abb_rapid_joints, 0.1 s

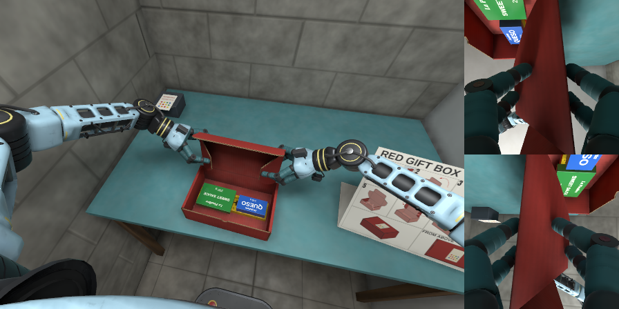R joints 57 41 -78 88 -65 43 21, 499 -18 995, 6 82 -57, -100 4 -5, 30, tips 19 -28 131, 19 18 131, -19 36 131, -19 -31 131. L joints 81 54 -111 75 -23 57 -18, 508 187 994, 0 -82 -57, 100 -4 5, 33, tips 19 32 131, 19 -18 131, -19 -35 131, -19 33 131. Torso joints 819. Base. Head 13 52. Camera 127 18 1512, 60 14 -79, 22 -97 0
T_ROB_R: MoveAbsJ [56.8,41.5,-77.7,88.4,-64.9,42.6,21.0], vmax, fine, tool0;
T_ROB_R: g_MoveTo 30.4;
T_ROB_R: Set_thumb [18.8,-28.2,131.4];
T_ROB_R: Set_index [18.6,18.4,131.3];
T_ROB_R: Set_middle [-18.6,36.0,131.4];
T_ROB_R: Set_ring [-18.6,-31.1,131.3];
T_ROB_L: MoveAbsJ [80.9,53.9,-111.3,75.5,-22.7,57.0,-18.3], vmax, fine, tool0;
T_ROB_L: g_MoveTo 33.4;
T_ROB_L: Set_thumb [18.6,31.6,131.1];
T_ROB_L: Set_index [18.6,-18.0,131.2];
T_ROB_L: Set_middle [-18.6,-35.2,130.8];
T_ROB_L: Set_ring [-18.6,32.8,130.7];
Set_torso [819.0];
Set_base [0.0,0.0,0.0];
Set_head [12.9,51.9];

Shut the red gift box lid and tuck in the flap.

T_ROB_R: MoveAbsJ [56.9,40.9,-77.6,87.5,-64.8,42.8,20.8], vmax, fine, tool0;
T_ROB_R: g_MoveTo 26.0;
T_ROB_R: Set_thumb [18.8,-28.3,131.3];
T_ROB_R: Set_index [18.6,13.5,131.3];
T_ROB_R: Set_middle [-18.6,35.2,131.6];
T_ROB_R: Set_ring [-18.6,-31.4,131.3];
T_ROB_L: MoveAbsJ [80.9,53.3,-111.2,74.6,-22.6,57.1,-18.1], vmax, fine, tool0;
T_ROB_L: g_MoveTo 29.1;
T_ROB_L: Set_thumb [18.7,32.5,131.0];
T_ROB_L: Set_index [18.6,-13.0,131.2];
T_ROB_L: Set_middle [-18.6,-34.5,130.8];
T_ROB_L: Set_ring [-18.6,33.0,131.1];
